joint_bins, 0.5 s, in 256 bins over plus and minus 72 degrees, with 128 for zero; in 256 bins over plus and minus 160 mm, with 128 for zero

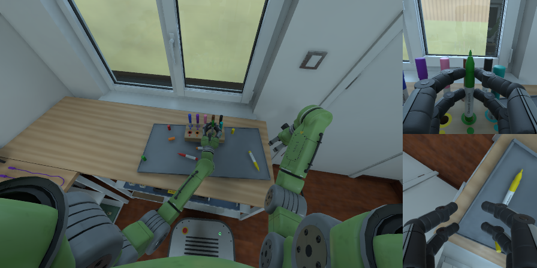R joints 23 -5 58 71 124 149 -22, 517 -359 143, 21 0 -98, -49 86 -11, 35, tips 18 -25 147, 18 25 147, -18 26 147, -18 -26 147. L joints -34 -12 26 78 85 31 -11, 620 -24 135, 99 -11 0, -11 -99 1, 9, tips 18 12 146, 18 -13 146, -18 -13 146, -18 12 147. Torso joints 638. Base. Camera 107 4 737, 60 4 -80, 7 -100 0

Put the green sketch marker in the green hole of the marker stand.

128 128 128 128 128 128 128 72 128 128 128 128 128 128 128 128 128 128 128 128 128 135 116 124 110 128 147 0 128 128 128 128 128 128 128 128 128 128 128 128 128 128 128 128
